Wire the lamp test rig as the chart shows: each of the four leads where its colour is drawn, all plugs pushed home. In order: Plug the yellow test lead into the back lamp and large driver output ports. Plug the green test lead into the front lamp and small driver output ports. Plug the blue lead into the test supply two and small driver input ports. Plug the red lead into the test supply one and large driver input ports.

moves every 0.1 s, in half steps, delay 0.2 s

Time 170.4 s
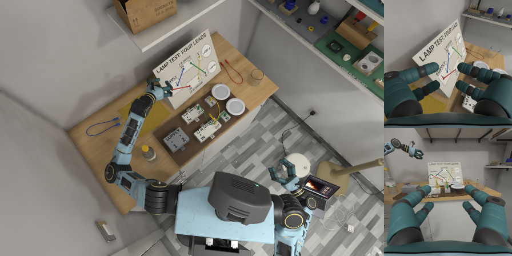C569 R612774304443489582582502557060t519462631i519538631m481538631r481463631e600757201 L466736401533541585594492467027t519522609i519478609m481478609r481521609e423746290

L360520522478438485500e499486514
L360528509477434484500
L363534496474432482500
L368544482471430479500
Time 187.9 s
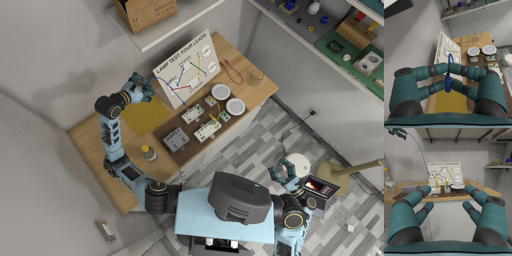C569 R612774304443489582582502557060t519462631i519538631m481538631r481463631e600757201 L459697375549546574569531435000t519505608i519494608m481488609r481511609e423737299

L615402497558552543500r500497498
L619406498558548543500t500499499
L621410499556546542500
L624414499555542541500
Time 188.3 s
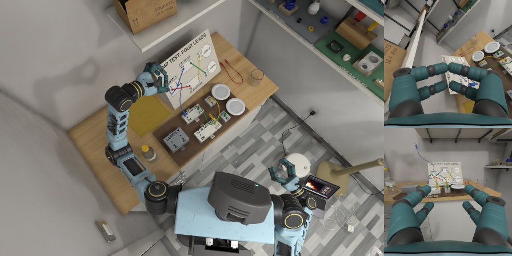C569 R612774304443489582582502557060t519462631i519538631m481538631r481463631e600757201 L478679374561537570533569435000t519507608i519493608m481491608r481509608e428726310

L621420502550538537500t500499500
L617428501546534532500
L610438503540530527500
L603446502534524525500
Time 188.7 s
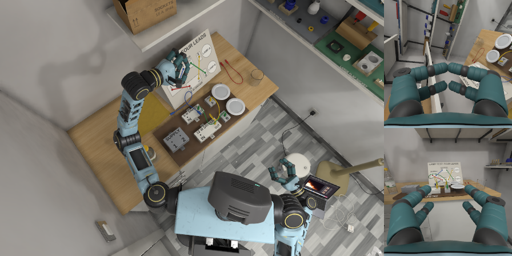C569 R612774304443489582582502557060t519462631i519538631m481538631r481463631e600757201 L502662374571532562492592461000t519506608i519493608m481491607r481509607e439714321

L592456504525516517500t500498499i500502499
L584466503517510511500
L572476503
L563482501506502502500
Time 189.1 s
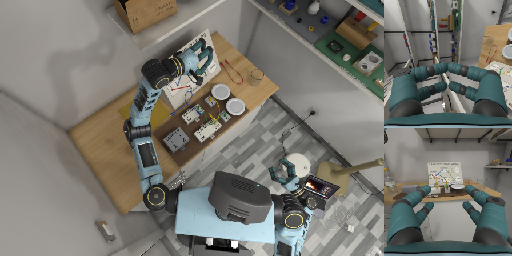C569 R612774304443489582582502557060t519462631i519538631m481538631r481463631e600757201 L521652375576532557473595483000t519506608i519493608m481491607r481509607e451703326

L552488503
L540490501
L527494501501500498500t500499499
L517496498
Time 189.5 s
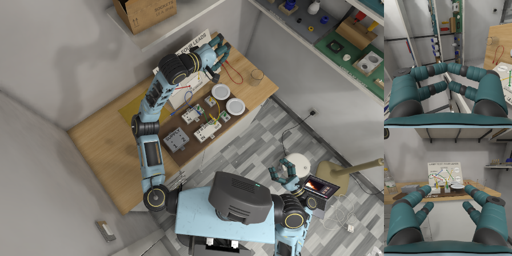C569 R612774304443489582582502557060t519462631i519538631m481538631r481463631e600757201 L534649376576532557470594488000t519506608i519493608m481491607r481509607e459698328

hold
hold
Li500501499
hold
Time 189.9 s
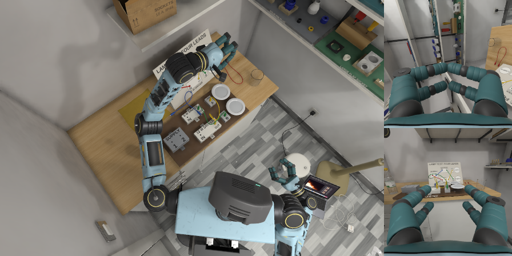C569 R612774304443489582582502557060t519462631i519538631m481538631r481463631e600757201 L538648377576531557470595488000t519506608i519493608m481491607r481509607e462697328

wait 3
L497500495
hold
hold
L497498498
hold
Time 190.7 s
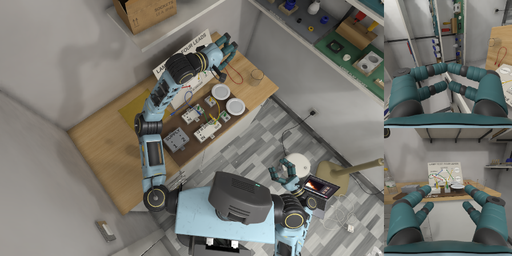C569 R612774304443489582582502557060t519462631i519538631m481538631r481463631e600757201 L537649376576531557470595488000t519506608i519493608m481491607r481509607e462698328

hold
B500500501
B503496508
B507488521
B512480536
B517473549
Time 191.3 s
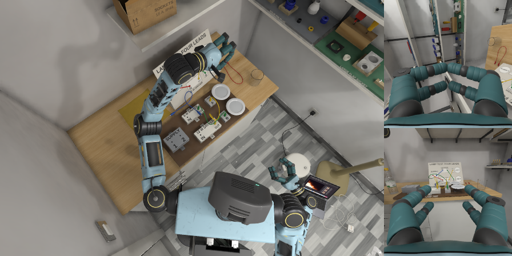C569 R612774305443489581581502558060t519462631i519538631m481538631r481463631e601757202 L536648376576531557470595488000t519506608i519493608m481491607r481509607e462698328

B521467560
B523463567
B525462571
B526462572
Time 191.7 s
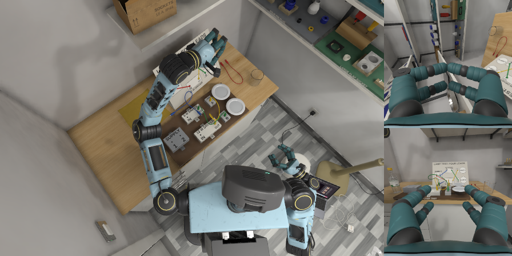C569 R614774325430489571571502571060t519462631i519538631m481538631r481463631e616757218 L527648383565531569473595484000t519506608i519493608m481491607r481509607e461698323

B524463569
B522466563
B518471554
B514478541
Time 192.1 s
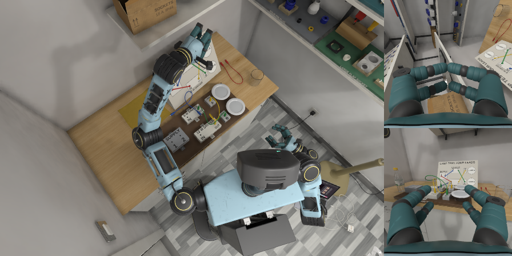C569 R611774351417489554554502584060t519462631i519538631m481538631r481463631e636757247 L514649390549531581477595478000t519506608i519493608m481491607r481509607e462698316

B509485527
B504493512
hold
hold
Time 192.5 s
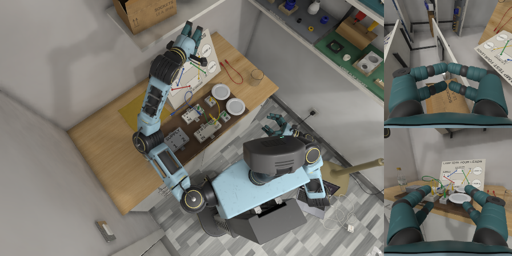C569 R607774364411489545545502589060t519462631i519538631m481538631r481463631e644757265 L507649392540531586479595476000t519506608i519493608m481491607r481509607e463698312

R488494503497498500500 L499506492500500497500t500502501i500500501m500499501r500502501 B500500500
R474490517492496501500 L502518494497498495500t500512507i500490507m500489507r500511507
R446480536483490502500 L505538491494496488500t500525511i500476511m500477512r500523512
R420470549475484503500 L502554484491494483500t500528509i500471510m500473511r500527511
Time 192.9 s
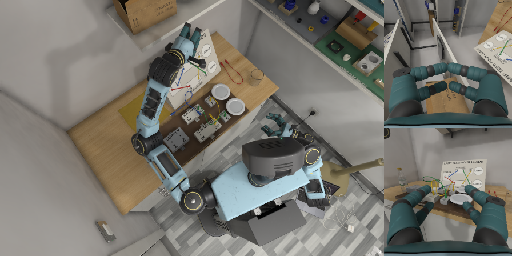C569 R605774363411489544544503590060t519462631i519538631m481538631r481463631e645757266 L506649390540531586480595476000t519507609i519492609m481491608r481509608e463698312

R398464557465478503500 L501566476489492476500t500521505
R387462561458476502500 L501572470486490469500
R385464562454474497500e567504640 L502574471485488465500
R386470563452472493500 L503572474483488464500
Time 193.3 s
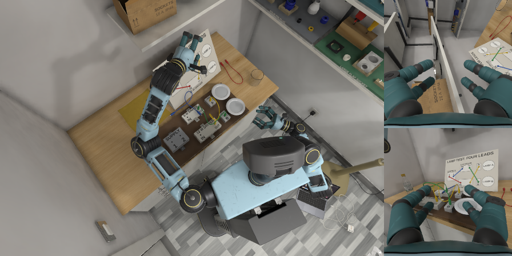C569 R591769373407494536534519592060t519462631i519538631m481538631r481462631e650760276 L507659388540530586493595470054t519536619i519465619m481465620r481535620e460706311

R390476561452470487500 L501570476481488462500
R394480559454472481500 L501568476483488461500m500499500
R404486554459476475500 L501568476481486459500
R414488547464480471500 L500566474481486457500
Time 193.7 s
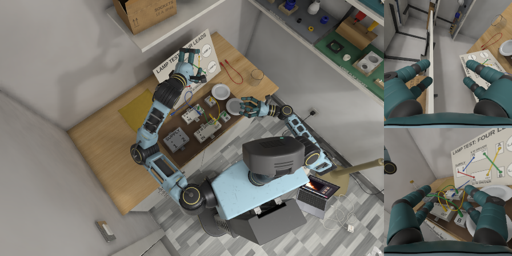C569 R570764384402506517518545587060t519462631i519538631m481538631r481462631e661760303 L507672383540530587517590461059t519538620i519462620m481463620r481538620e456718307

R422492540471484469500 L497568475481486457500
R426494538476488466500 L498568473479486455500
R425498537480490461500 L499570476479486455500
R419500541482494455500 L499568476479486455500
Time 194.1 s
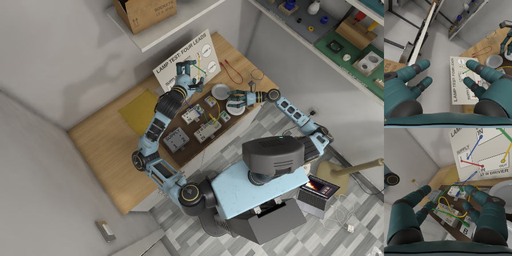C569 R554763392403524501516561578060t519462631i519538631m481538631r481462631e659754332 L507684380540529587544577454059t519538620i519462620m481462620r481538620e455730302

R411502542488500447500 L497570478479486455500
R404504544496508441500 L496572476479484455500
R404508541507518439500 L496576473479484455500
R406512538518526442500 L496576473481484457500
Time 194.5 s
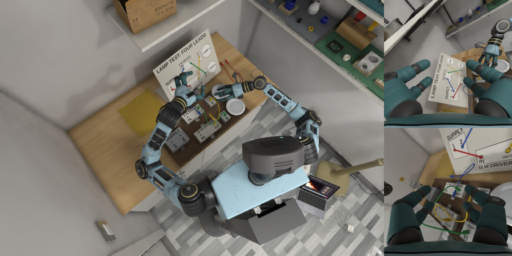C569 R539765400413549493530562572060t519462631i519538631m481538631r481462631e647749351 L507697376540529587567555451059t519538620i519462620m481462620r481538620e456742295

R415514533530534450500 L497578472482486458500
R425518530536536457500 L498578473483488461500
R436520526540538468500 L498578473483488464500
R443524521544538476500 L500578474483488466500
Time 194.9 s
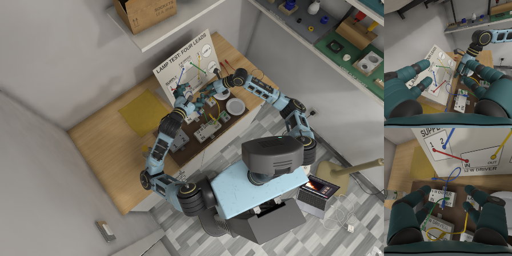C569 R525768407432573508555544571060t519462631i519538631m481538631r481462631e627743364 L506709372539528588582532453059t519538620i519462620m481462620r481538620e460755285

R448530517547536486500 L500578474487490472500
R452536515547532492500 L501578476489492476500
R458546515545528495500 L501574476492494484500
R463554514540522498500 L503566477
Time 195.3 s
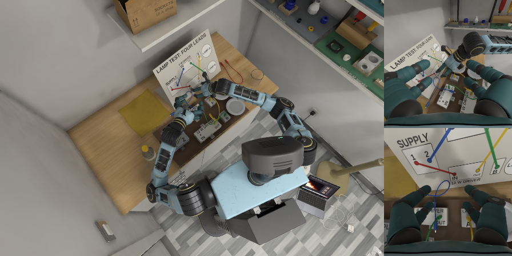C569 R513774413452576544578513562060t519462631i519538631m481538631r481462631e614742366 L505725367539528588590507458059t519538620i519462620m481462620r481538620e466765271

R474554510527514501500 L502552481497500498500
R484544508 L503534487
R495528503 L503518492
hold
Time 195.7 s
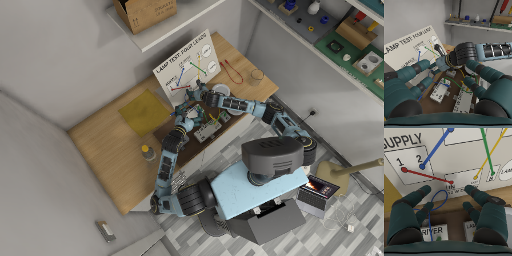C569 R508782416459566563584501553060t519462631i519538631m481538631r481462631e605747363 L505736364539528588591500459059t519538620i519462620m481462620r481538620e471769258

hold
hold
hold
hold
hold
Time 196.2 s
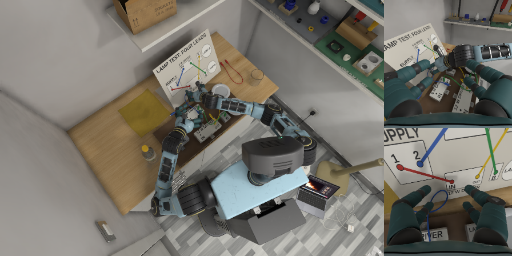C569 R507785417460564565585500553060t519462631i519538631m481538631r481462631e603748361 L505738363539529587591500459059t519538620i519462620m481462620r481538620e471769256

L503498500
hold
hold
R501498498
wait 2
Rt500497500i500503500m500488500r500512500
Rm500488501r500512501
Ri500503500m500488500r500512500
Rm500489500r500511500
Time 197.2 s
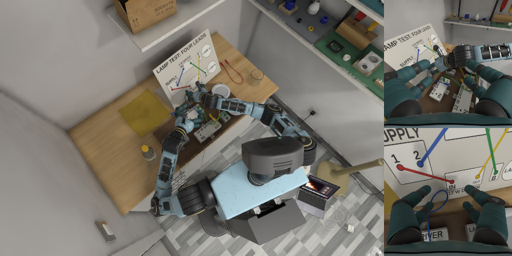C569 R507785417460564565585500553061t519461631i519538631m481536631r481464631e603748361 L505738363539529587591500459059t519538620i519462620m481462620r481538620e471769256

Rm500490500r500509500
Rm500493500
hold
hold
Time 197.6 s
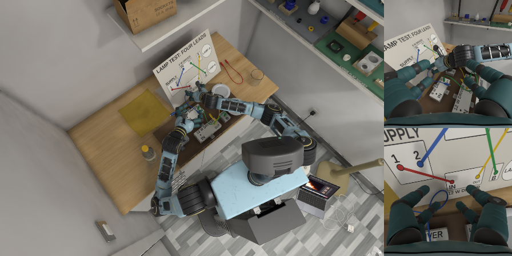C569 R507785417460564565585500553066t519459631i519541631m481522631r481478631e603748361 L505738363539529587591500459059t519538620i519462620m481462620r481538620e471769256

hold
R499502502
R496508505
R490518510e480494499
R486526514
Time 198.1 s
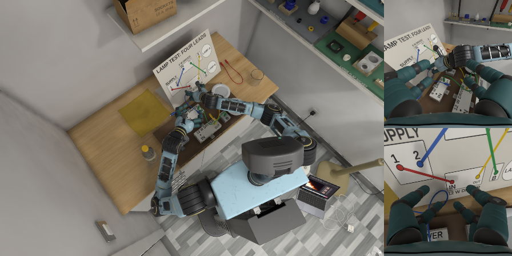C569 R506785417460564565585500553066t519459631i519541631m481518631r481481632e603748361 L505738363539529587591500459059t519538620i519462620m481462620r481538620e471769256

R482532519
R484534520
R486536517
R490536515
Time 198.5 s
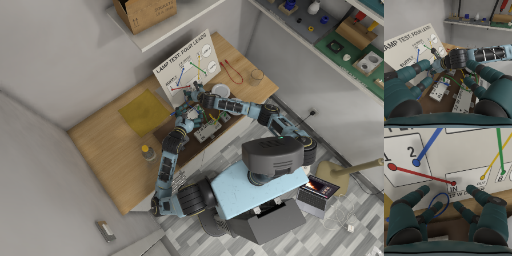C569 R504791420460565565585500553066t519459631i519541631m481518631r481481632e599748361 L505738363539529587591500459059t519538620i519462620m481462620r481538620e471769256

R494528511
R497520508
hold
L503500500
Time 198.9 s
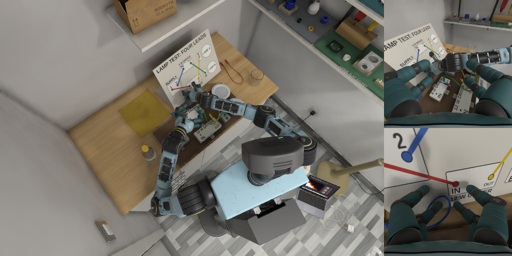C569 R501797423460564565585500553066t519459631i519541631m481518631r481481632e594748359 L505738363539529587591500459059t519538620i519462620m481462620r481538620e471769256

hold
Rt500499501
hold
Rt500498501m500493500r500508500
Rt500498500m500484494r500516494
Rt500500499m500484494r500516494
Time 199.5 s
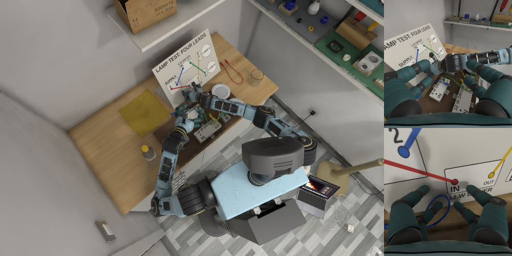C569 R501798424459564565585500553067t519458632i519541631m481518631r481481632e593748358 L505738363539529587591500459059t519538620i519462620m481462620r481538620e471769256

Rt500501498m500485493r500515493
Rt500502498m500487493r500513493
Rt500501500m500487493r500513493
Rt500500501r500512493
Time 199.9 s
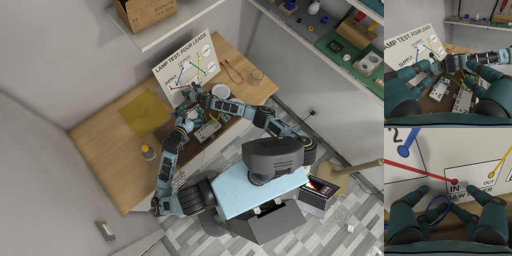C569 R501798424459564565585500553067t519458631i519541631m481506628r481494628e593748358 L505738363539529587591500459059t519538620i519462620m481462620r481538620e471769256

Rm500487493
Rr500512493
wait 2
R504494495
R503488492
R506476487
R506462482500500503500
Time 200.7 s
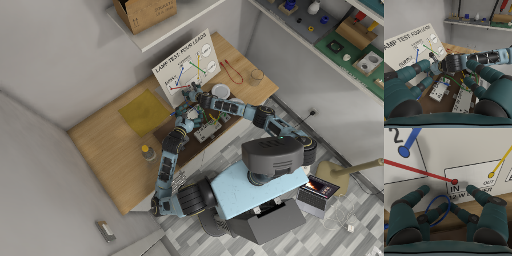C569 R501797424460564565585500553066t519459631i519541631m481506627r481495627e593748358 L505738363539529587591500459059t519538620i519462620m481462620r481538620e471769256

R506446477498498506500e527492514
R504434472497496510500e529488518
R500426474496494512500
R496424473496492512500
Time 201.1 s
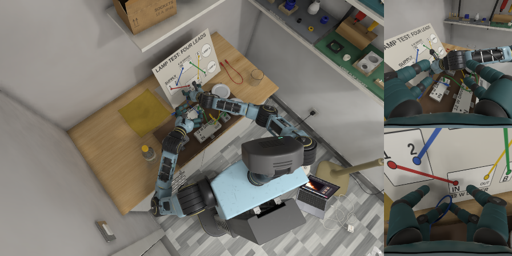C569 R502791421458564565585501553066t519459631i519541631m481506627r481495627e597748360 L505738363540529587591500459059t519538620i519462620m481462620r481538620e471769256

R493422477497488513500
R491422480497484513500
R489422481500482513500e522480517
R489420481500480513500e521476519
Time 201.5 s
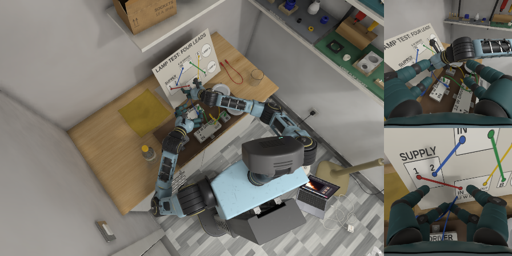C569 R501776416449562560581510558066t519459631i519541631m481506627r481495627e602746362 L505738363540529587591500459059t519538620i519462620m481462620r481538620e471769256

R491420483501478511500e519474518
R491420483504476511500e518472516
R491420483505474509500
R491420483508472506500
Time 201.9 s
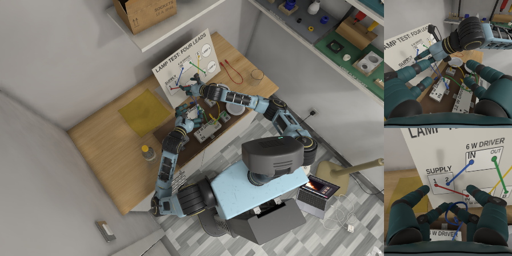C569 R498762413438557553572515568066t519459631i519541631m481506627r481495627e606742365 L505738363540529587591500459059t519538620i519462620m481462620r481538620e471769256

R492420484509472505500
R492420484509472505500
R494420485510472503500
R494420485512472502500
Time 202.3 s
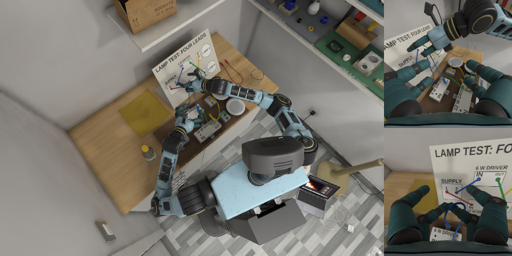C569 R496750410429553546561514578066t519459631i519541631m481506627r481495627e609737368 L505738363539529587591500459059t519538620i519462620m481462620r481538620e471769256

R497420485513474500500e503458515
R498420483513476500500e503454515
R502418481513476500500e503458512
R504418482511478499500e500460510
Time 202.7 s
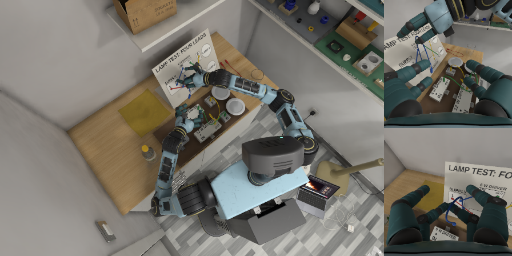C569 R495734407421549536545508589066t519459631i519541631m481506627r481495627e610731371 L505738363539529587591500459059t519538620i519462620m481462620r481538620e471769256

R506420482511482499500
R508420481508486499500
R512422479
R513420477
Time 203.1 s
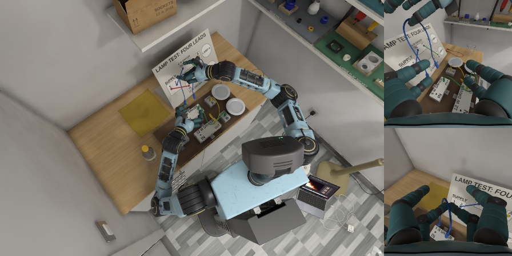C569 R495721404417547530535502594066t519459631i519541631m481506627r481495627e610723373 L505738363539529587591500459059t519538620i519462620m481462620r481538620e471769256

R517422475
R521424476
R527426473
R531428471
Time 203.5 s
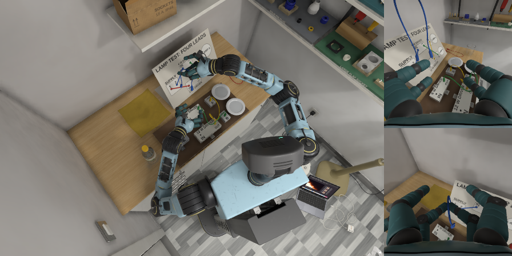C569 R497705400416547528531500595066t519459631i519541631m481506627r481495627e609717374 L505738363539529587591500459059t519538620i519462620m481462620r481538620e471769256

R535436466e516466502
R537442466
R539452464
R537462466
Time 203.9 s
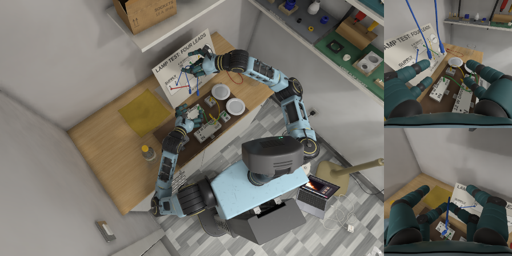C569 R502693395416547528531500595066t519459631i519541631m481506627r481495627e611712374 L505738363539529587591500459059t519538620i519462620m481462620r481538620e471769256

R533474468
R531480471
R526488474
R522490479
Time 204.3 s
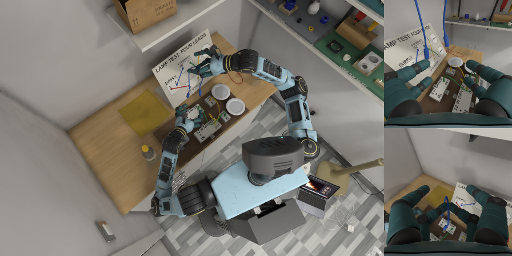C569 R509687389416547528532500595066t519459631i519541631m481506627r481495627e615708374 L505738363539529587591500459059t519538620i519462620m481462620r481538620e471769256

R515494484
R510494490
R505498494
hold
